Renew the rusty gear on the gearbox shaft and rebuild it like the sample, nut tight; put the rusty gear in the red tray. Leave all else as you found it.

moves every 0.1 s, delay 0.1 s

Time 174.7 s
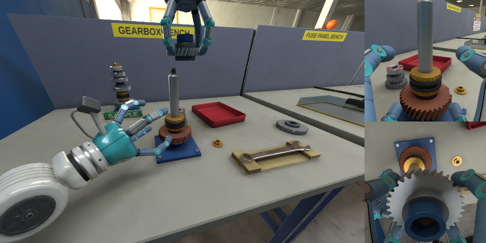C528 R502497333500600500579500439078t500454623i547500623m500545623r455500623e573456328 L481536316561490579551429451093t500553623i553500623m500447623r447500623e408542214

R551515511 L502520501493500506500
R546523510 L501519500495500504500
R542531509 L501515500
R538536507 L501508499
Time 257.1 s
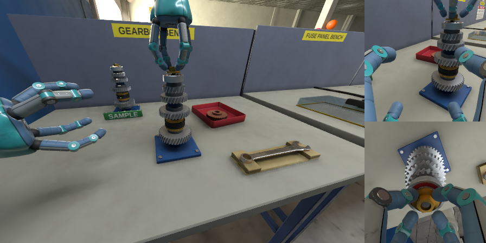C527 R493505331500600500575500433029t500479623i521500623m500521623r479500623e564458329 L451523304561500579556429456090t500552623i551500623m500449624r449500623e379523201

R500499499500439500500
R500499499500438501500
R500498500500439501500
R501498499500439500500
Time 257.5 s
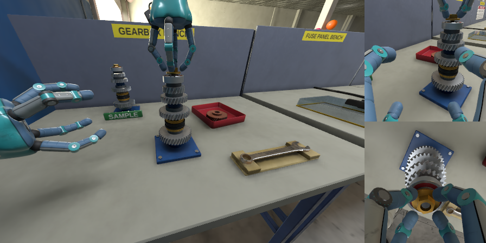C527 R493506331500600500600500505029t500479623i521500623m500521623r479500623e564460330 L451523304561500579556429456090t500552623i551500623m500449624r449500623e379523201

R500499499500440500500
R500499499500439501500
R501499499500439501500
R501499499500439500500
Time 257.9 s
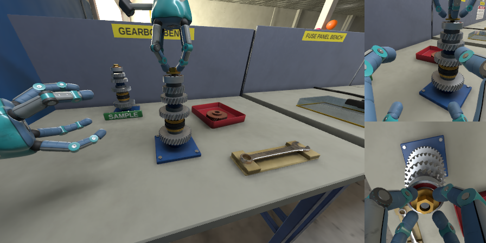C527 R493506331500600500548500587029t500479623i521500623m500521623r479500623e564463330 L451523304561500579556429456090t500552623i551500623m500449624r449500623e379523201

R500498499500439500500e500501500
R500498500500439501500
R501498500500439501500
R501499499500440501500
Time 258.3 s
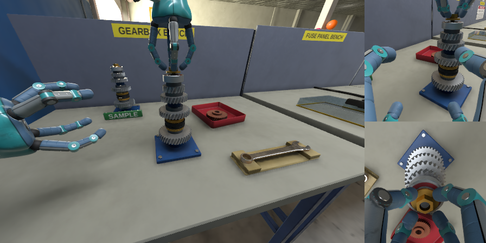C527 R493505331500600500472500596029t500479623i521500623m500521623r479500623e564464330 L451523304561500579556429456090t500552623i551500623m500449624r449500623e379523201

R500500499501439500500
R500501499501439500500
R500500499500443500500
R501499499500464500500
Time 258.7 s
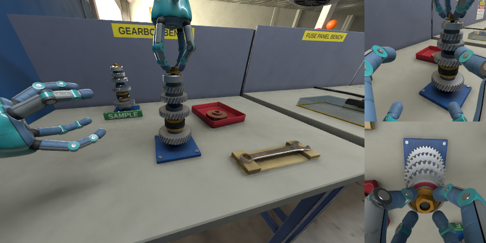C527 R493506331500600500408500539029t500479623i521500623m500521623r479500623e563466330 L451523304561500579556429456090t500552623i551500623m500449624r449500623e379523201

R501499499500487500500
hold
hold
R500498500500501500500t500505499i497500500m500497500r503500500
